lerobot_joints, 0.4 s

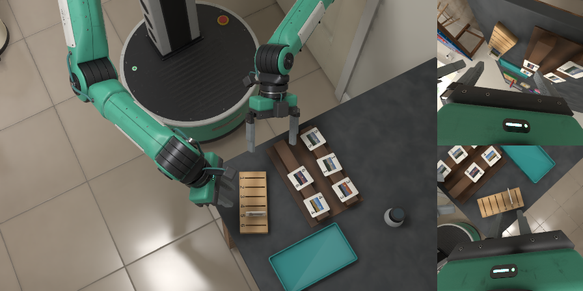R joints 37 20 -14 82 -139 88 -38, 733 -254 144, 36 33 -87, 78 -62 9, 30. L joints 43 13 -64 90 -164 55 -114, 669 -86 109, 65 -42 -63, 21 90 -38, 110. Torso joints 723. Camera 1039 -405 1350, -33 15 -93, 52 85 -4
{"right_j1.pos": 37.1, "right_j2.pos": 19.9, "right_j3.pos": -14.3, "right_j4.pos": 82.0, "right_j5.pos": -138.6, "right_j6.pos": 88.1, "right_j7.pos": -38.3, "right_grip.pos": 27, "left_j1.pos": 43.2, "left_j2.pos": 12.9, "left_j3.pos": -64.1, "left_j4.pos": 89.7, "left_j5.pos": -163.9, "left_j6.pos": 55.1, "left_j7.pos": -114.2, "left_grip.pos": 100, "t1.pos": 723.4}

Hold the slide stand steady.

{"right_j1.pos": 44.9, "right_j2.pos": 16.0, "right_j3.pos": -18.8, "right_j4.pos": 66.7, "right_j5.pos": -138.5, "right_j6.pos": 88.5, "right_j7.pos": -44.2, "right_grip.pos": 27, "left_j1.pos": 47.8, "left_j2.pos": 9.0, "left_j3.pos": -72.4, "left_j4.pos": 82.7, "left_j5.pos": -162.6, "left_j6.pos": 54.3, "left_j7.pos": -124.6, "left_grip.pos": 100, "t1.pos": 723.7}
